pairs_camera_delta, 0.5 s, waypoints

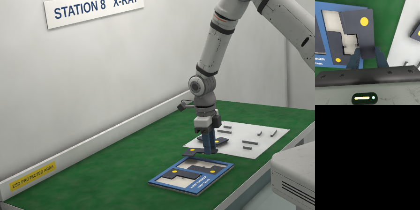R 176 144 1657, 14 95 28, 44 -31 84, 34. Base. Camera 679, -10 -95 -29

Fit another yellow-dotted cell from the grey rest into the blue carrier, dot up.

position x=-13 y=+26 z=-34 rotation rx=+0.4 ry=+10.1 rz=+2.8 grip=-5 | base forward=+0 left=+0 turn_left=+0.0
